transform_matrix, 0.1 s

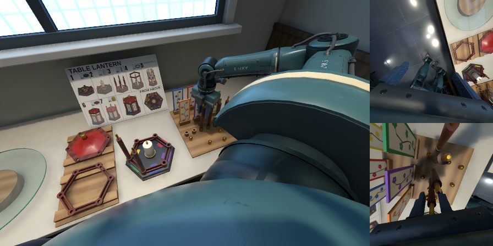R 334 -478 913, 0 0 -100, -100 3 0, 30. L 329 262 1200, -1 0 -100, 48 -88 0, 110. Base. Head -49 48. Camera 81 -60 1371, 44 -51 -74, -76 -66 0
right matrix: -0.030 -1.000 -0.003 0.334 -1.000 0.030 -0.005 -0.478 0.005 0.003 -1.000 0.913; gripper: 0.030
left matrix: 0.876 0.482 -0.006 0.329 0.482 -0.876 -0.001 0.262 -0.006 -0.002 -1.000 1.200; gripper: 0.110
base: 0.000 0.000 0.000
head: -0.856 0.832

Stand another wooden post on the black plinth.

right matrix: -0.031 -1.000 0.001 0.333 -1.000 0.031 -0.005 -0.477 0.005 -0.002 -1.000 0.905
head: -0.855 0.832
